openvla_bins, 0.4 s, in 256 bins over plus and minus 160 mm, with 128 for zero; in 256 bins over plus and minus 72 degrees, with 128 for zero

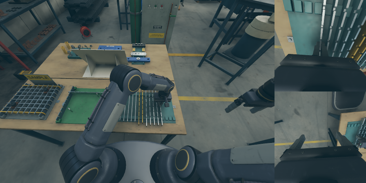R 496 90 511, 0 60 80, -100 -2 2, 110. L 170 96 794, 1 60 80, -100 -2 2, 5. Base. Camera 722, 0 -60 -80

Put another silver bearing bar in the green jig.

128 128 128 128 128 128 255 126 110 105 128 127 127 0 128 128 128
